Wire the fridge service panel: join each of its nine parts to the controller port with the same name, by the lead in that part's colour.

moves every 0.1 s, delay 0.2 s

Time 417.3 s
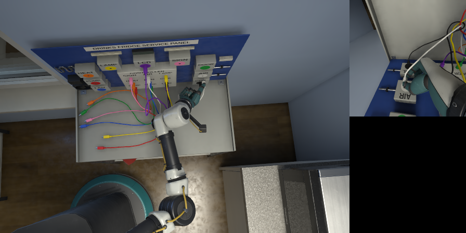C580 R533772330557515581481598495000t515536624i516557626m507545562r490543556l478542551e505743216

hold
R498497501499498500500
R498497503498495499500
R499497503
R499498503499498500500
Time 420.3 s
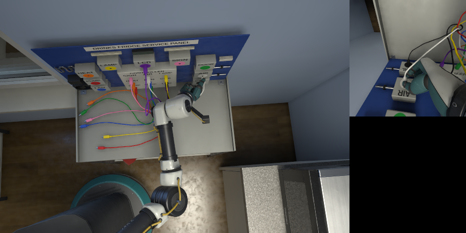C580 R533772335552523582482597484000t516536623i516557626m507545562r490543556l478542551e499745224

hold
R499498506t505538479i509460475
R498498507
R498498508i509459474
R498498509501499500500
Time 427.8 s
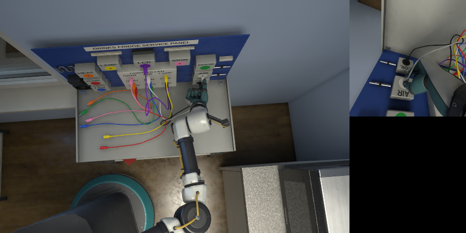C580 R534772334521514597476597492000t515538623i516558626m506543567r490540559l479540554e516725212

R497497505t506537479m500501498r499501499
hold
hold
Rm500501499r500501499l500501499
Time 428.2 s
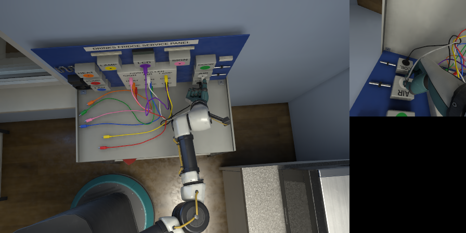C580 R534772334520517596476596488000t515538623i516559626m506544564r490542557l478541552e515727214

hold
hold
hold
hold
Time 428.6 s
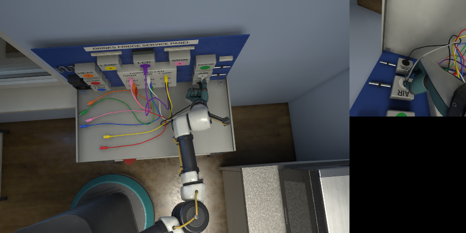C580 R534772334520517596476596488000t515538623i516559626m506545563r490542556l478542551e515727214

hold
hold
hold
hold
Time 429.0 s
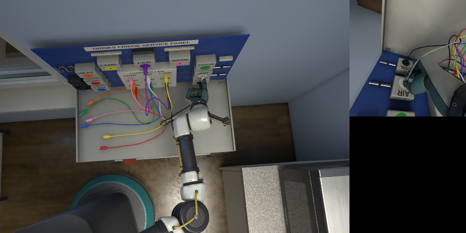C580 R534772334520517596476596488000t515538623i516559626m506545563r490542556l478542551e515727214

hold
R498496505498499500500
R498495505497498500500
R497495505497498499500
R497495505498499499500
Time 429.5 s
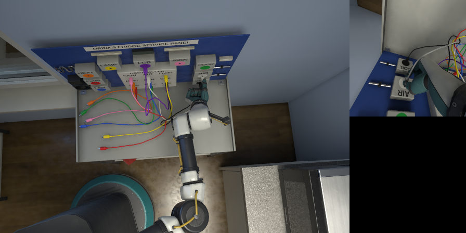C580 R534772334520519596476596486000t515539623i516559626m506545563r490542556l478542551e514727214

R497496506
R497496508
R497497508
R497497509
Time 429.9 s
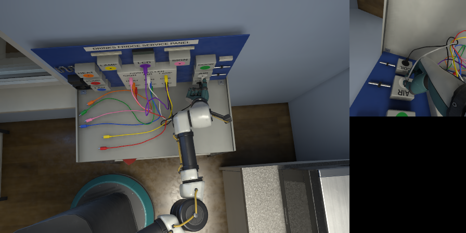C580 R534771334519522596477596483000t515539623i516559626m506545563r490542556l478542551e514727216

hold
R497497508502500500500
R496498508
R496498508503500500500
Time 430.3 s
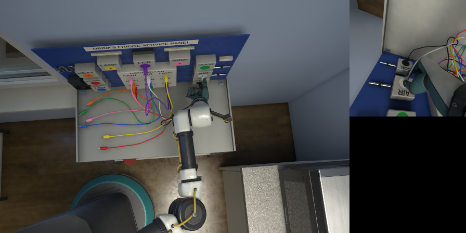C580 R534771335519522596477596482000t515540622i516560626m506545563r490542556l478542551e513729217

R496498508
hold
R497498507502500500500
R497498505
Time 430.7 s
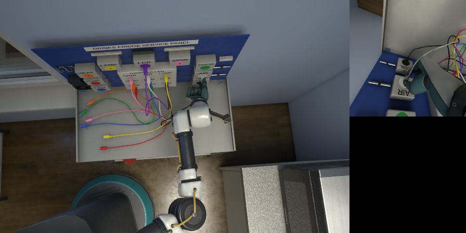C580 R534771335519520596477596484000t516541622i516561627m506545563r490542556l478542551e512730216

hold
hold
R498498502504501500500
R498499499505501500500
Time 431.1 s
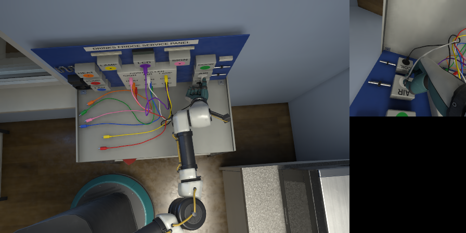C580 R534772336519520596477596485000t516541622i516561627m506545563r490542556l478542551e512730216

R498499497506501500500
R498499496505501500500
R498499495
R498498495502500500500
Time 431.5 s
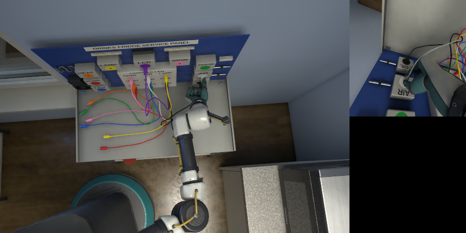C580 R534772335520515597477597490000t516541622i516561626m506545563r490542556l478542551e515727214

hold
hold
hold
R498498497t505531483i508458476m500499501l500500501
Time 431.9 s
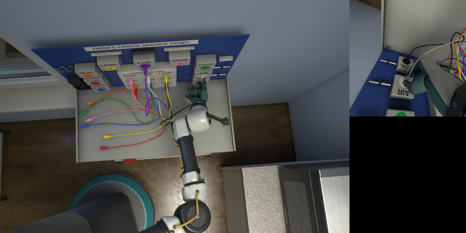C580 R534772335521512597477597493000t515540622i516561626m506545563r490542556l478542551e516725212

R498498499t502516493i504474489m500499505r500499502l500500503
Rt500496500i500495497m500499508r500498505l501498507
R497498498500502498500t500490502i499504499m500499509r500498509l501498504
R493497498500504494500t500490502i498505499l500499503
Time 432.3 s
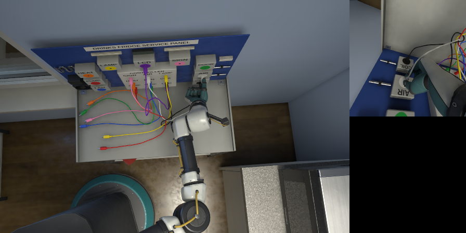C580 R534772335521512597476597493000t515539623i516560626m507544566r490542557l478542552e516726213

R487496498500507490500t501491502i499505500l500500502
R483495496500509487500t500497501m500500502r500500502
R482493494500511485500i500501500
R485491491501512484500l500500501
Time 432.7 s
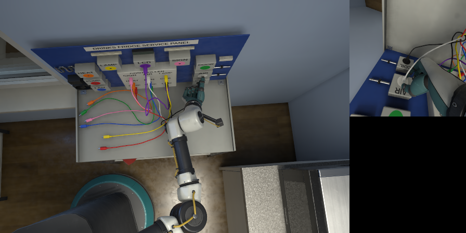C580 R531771335528510595485599494011t515528625i515565625m507543573r490540565l478540557e513731212

R488488490501512486500t500501499i500499500
R493488492499511495500
R496488496497510505500
R497489498494511514500l501499501
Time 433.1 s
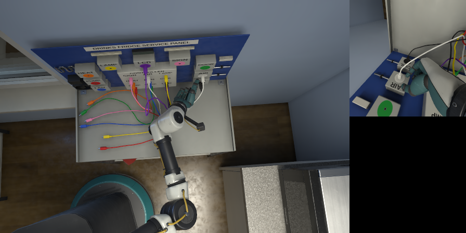C580 R526768331544503590503600495010t515529625i515565625m507543574r490540566l478540558e506743212

R497489497491513519500
R495489494489516523500
R493491491488519526500
R490492488487520527500
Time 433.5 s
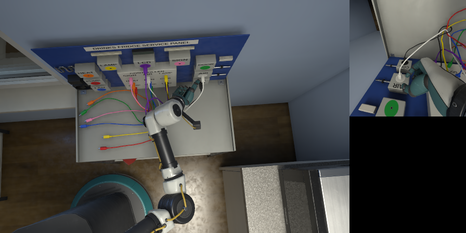C580 R526765330555521580482597487010t515529624i515565625m507543574r490540566l479539559e505742218

R488492485487520528500
R486493482486519527500
R484493478485519528500
R479493472484518527500
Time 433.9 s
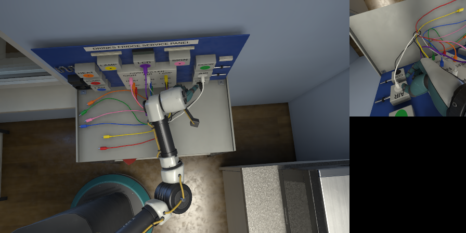C580 R523764325560551561448583481010t515529624i515565625m507543574r490540566l479539559e502738227

R476491467483518527500
R471488462482517525500
R466487459480518524500
R459487459478518521500
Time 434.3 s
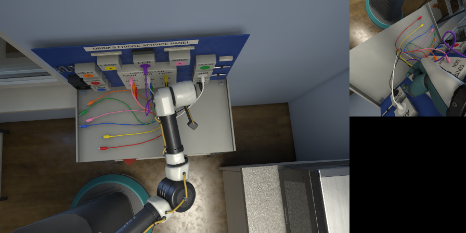C580 R515763314547582532417554483010t515529624i515565625m507543574r490540566l479539559e505730230

R452490461477519519500
R445494467478519516500
R440499473479520513500
R436505483482520511500
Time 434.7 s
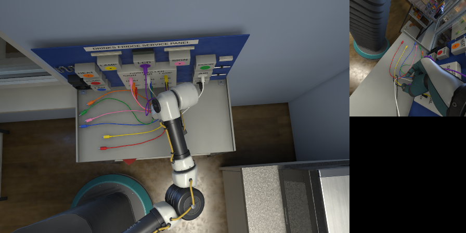C580 R499759297524597498403524495010t515529624i515565625m507543574r490540566l479539559e511722226

R434510490485520510500
R433515497488521510500
R435517501491521509500
R436520506493522509500
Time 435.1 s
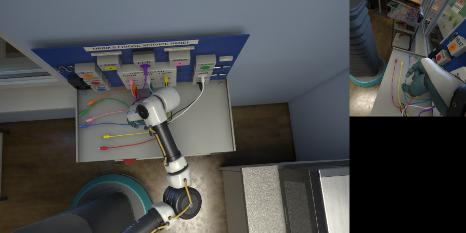C580 R470761288501594467402508520010t515529624i515565625m507543574r490540566l479539559e509727225

R438523509494522508500
R441527512494523508500
R443532514494524509500
R447537515495525509500
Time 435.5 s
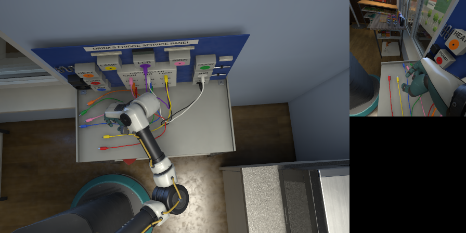C580 R448768290482590460410502544010t515529624i515565625m507543574r490540566l479539559e500742226

R452543515495526508500
R457548514494526507500
R463550513494526507500
R473547512495523506500
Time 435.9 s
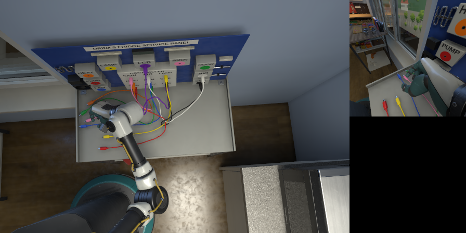C580 R426783296459583463430497571010t515529624i515565625m507543574r490540566l479539559e483760222

R481542510496519505500
R489532507497514504500
R493522504498510503500
R497513502499506501500
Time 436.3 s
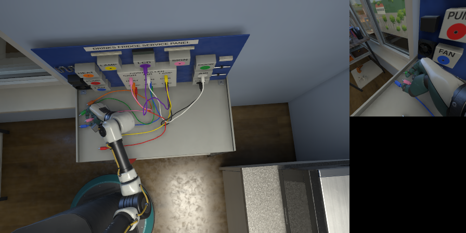C580 R413801302441576472455499589010t515529624i515565625m507543574r490540566l479539559e468771215

hold
R500501500500501500500
hold
R499499499
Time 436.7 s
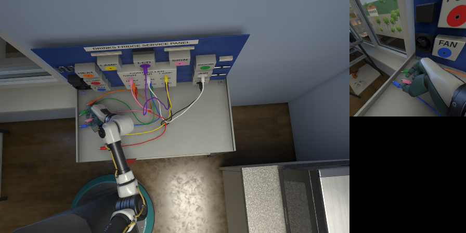C580 R411807303436573476464500593010t515529624i515565625m507543574r490540566l479539559e464772213

hold
hold
R497499499 B500499499
R492499500500499500500 B499498496
R485498500500498500500 B499496491
